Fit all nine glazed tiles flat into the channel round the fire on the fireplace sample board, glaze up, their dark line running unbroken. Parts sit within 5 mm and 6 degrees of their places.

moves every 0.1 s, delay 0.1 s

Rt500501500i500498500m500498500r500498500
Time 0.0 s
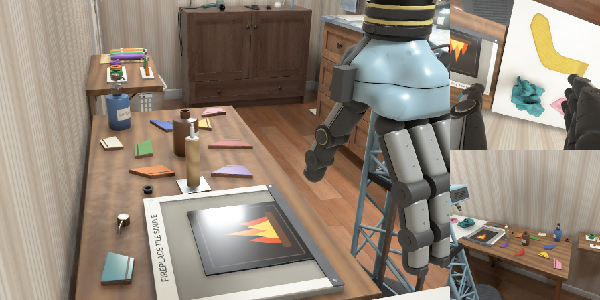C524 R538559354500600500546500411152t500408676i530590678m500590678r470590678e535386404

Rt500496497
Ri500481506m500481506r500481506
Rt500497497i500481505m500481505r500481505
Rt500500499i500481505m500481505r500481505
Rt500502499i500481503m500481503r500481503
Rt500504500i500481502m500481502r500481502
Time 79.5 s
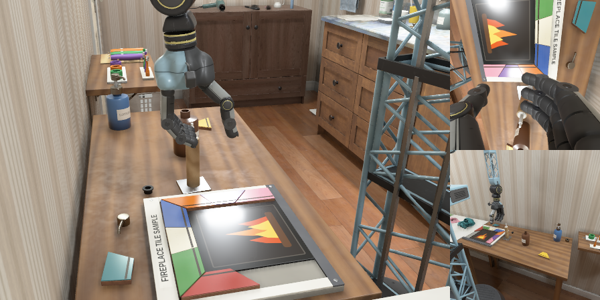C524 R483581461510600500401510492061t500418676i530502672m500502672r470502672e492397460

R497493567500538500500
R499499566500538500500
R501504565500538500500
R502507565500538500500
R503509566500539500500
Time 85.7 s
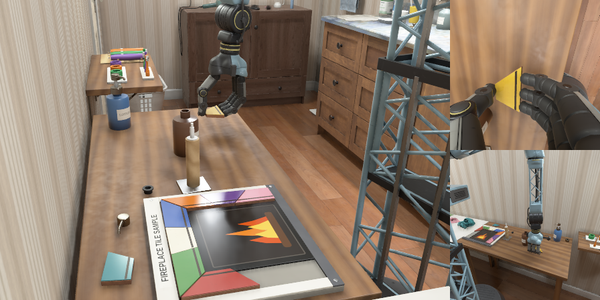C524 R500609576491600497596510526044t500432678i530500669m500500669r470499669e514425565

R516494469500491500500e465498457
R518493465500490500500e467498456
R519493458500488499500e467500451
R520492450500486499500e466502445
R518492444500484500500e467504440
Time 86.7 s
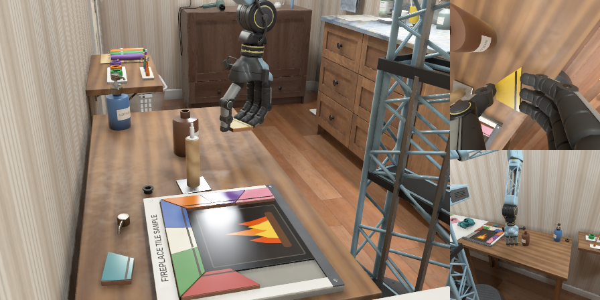C524 R515602528492599493574510567044t500432678i530500669m500500669r470499669e478428505

R505498435500483499500e489506426
R504499435500483500500e494506425
R502500435500483500500e500505424
R501501434499483500500e505502424
R499502433499483500500e511501425
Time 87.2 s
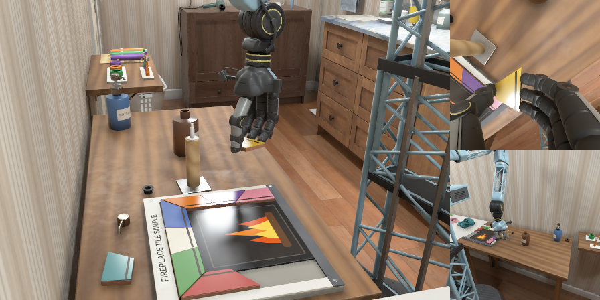C524 R517601499495600492554509584044t500432678i530500669m500500669r470499669e475430475

R500503433499483500500e515498427
R499503433500483500500e521496429
R499504433500483500500e524494434
R498506433500483501500e527495437
R499507433499484501500
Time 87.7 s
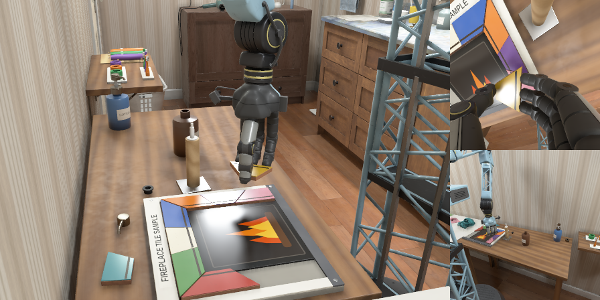C524 R516603466498600491527509596044t500432678i530500669m500500669r470499669e483429438

R500508433499484500500
R500508433499483500500
R501509432500483500500e532497455
R503511433500483500500
R504513438500485500500e535504455
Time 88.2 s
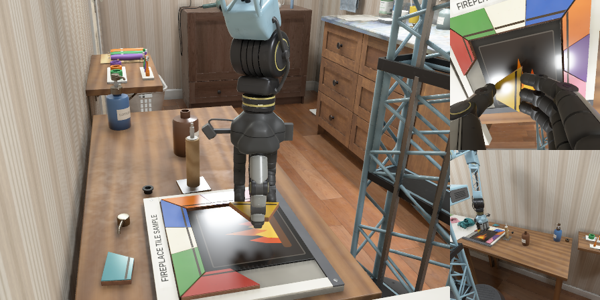C524 R515608429500600491495509599044t500432678i530500669m500500669r470499669e500427406

R504514446499487500500e539511453
R504513460499490500500e534511460
R503511474499493500500e521511476
R500506489e509505489
R500503497e502503497
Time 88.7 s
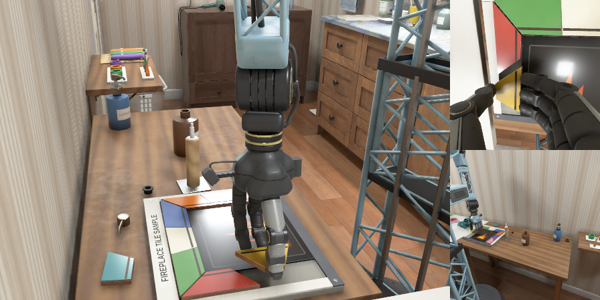C524 R516614407503600491477510597044t500432678i530500669m500500669r470499669e513432390

R500500500
hold
hold
R498503501
R497507502
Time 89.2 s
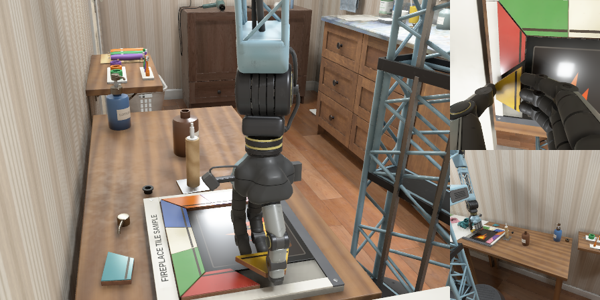C524 R516614407502599490477510597044t500432678i530500669m500500669r470499669e513432390

R497509502
R498509501e497509499
R497506499e497505500
R496504499e497503501
Re498501502
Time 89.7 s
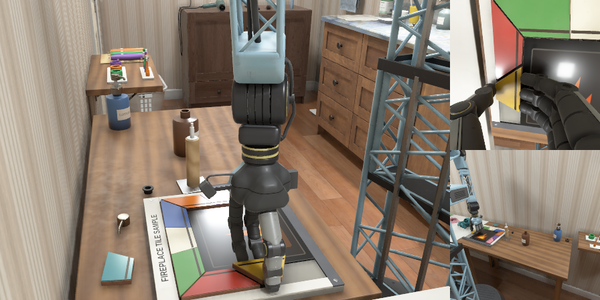C524 R515618407502599490477510597044t500432678i530500669m500500669r470499669e511436390

R499500500
hold
hold
hold
Rt500489498i500503503m500503503r500503503
Rt500485496i500504503m500504503r500504503
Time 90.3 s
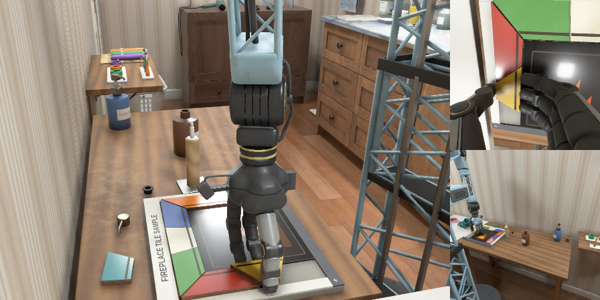C524 R514618407502599490477510597044t500432678i530500669m500500669r470499669e511436391

Rt500485496i500505503m500505503r500505503
R500500500501499500500t500488496i500502501m500502501r500502501
Rt500496499i500499500m500500501r500500501
R500500500t500499501m500498500r500499500
Rt500501502
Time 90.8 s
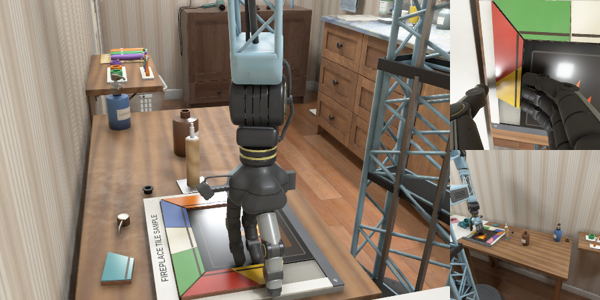C524 R514619407503600491476509597064t500416674i530504672m500504672r470503672e511436391

Rt500502502r500499500
Rt500502501
Rr500499500
hold
Rt500501500
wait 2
Re508502492
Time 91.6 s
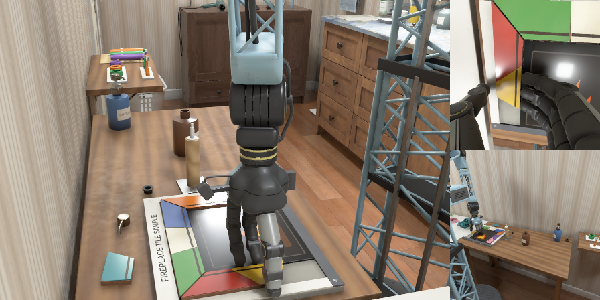C524 R514619407503600491476509597060t500419676i530502672m500502672r470502672e511436391

Re514503487
Re517503484
Re518505484
Re519506484
R500498500e519504485
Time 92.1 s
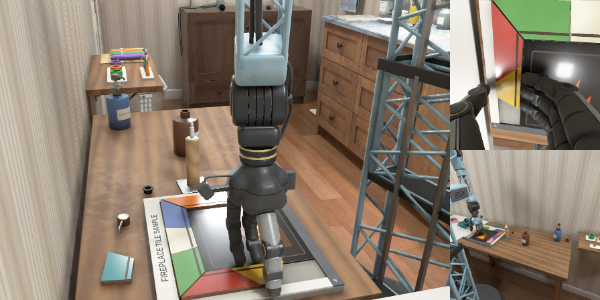C524 R514619407503600491476510597060t500419676i530502672m500502672r470502672e519438384

R498491500500497501500e517496489
R493484499500492500500e510487497
R485481498500483500500e499480507
R477483496500474500500e491480513
R471488494500466500500
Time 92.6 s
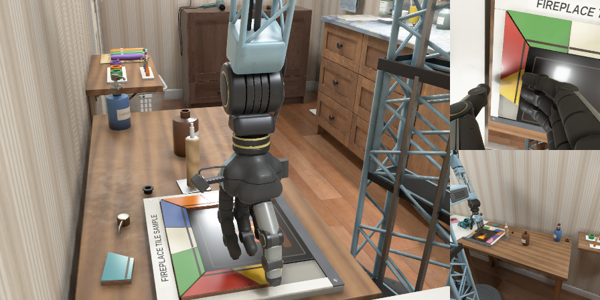C524 R511613407504600491461509592060t500419676i530502672m500502672r470502672e523434382

R468493491500461500500
R467497489500459500500
R468497488500458500500e501503498
R471497487500458500500e508507491
R474498486500458500500e511509488
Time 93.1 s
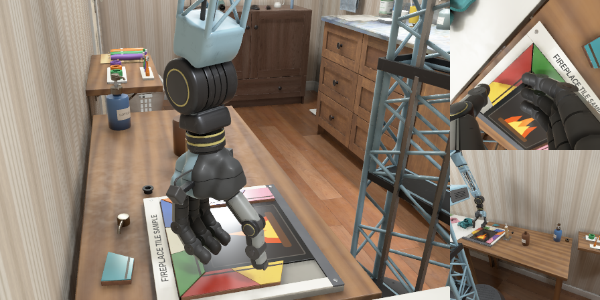C524 R495610402509600495412510546060t500419676i530502672m500502672r470502672e518430386

R476499486500459501500e509510490
R477499486500459501500e505507494
R479499485500459501500e501504498
R481500485500459500500e501504498
R483501486500459500500
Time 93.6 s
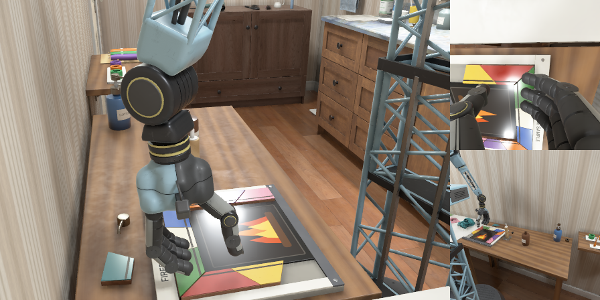C524 R482609395509600503405510470060t500419676i530502672m500502672r470502672e522435382

R484500487500459500500
R486501489500459501500
R487501490500459501500e499503500
R489502491500459501500e498502501
R490502492500459500500e496500503
